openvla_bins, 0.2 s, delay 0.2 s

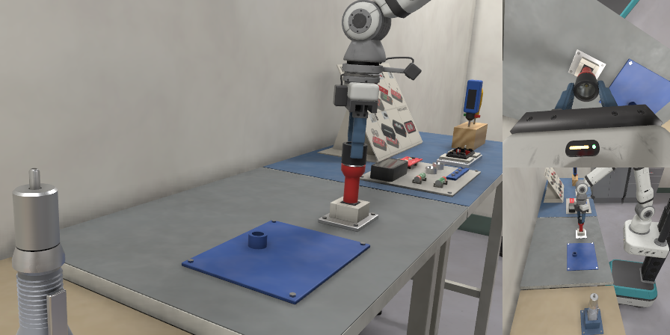R 189 -34 974, -5 97 23, -5 23 -97, 44. Camera 1121, 4 -97 -23

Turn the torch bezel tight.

128 128 128 124 209 147 81
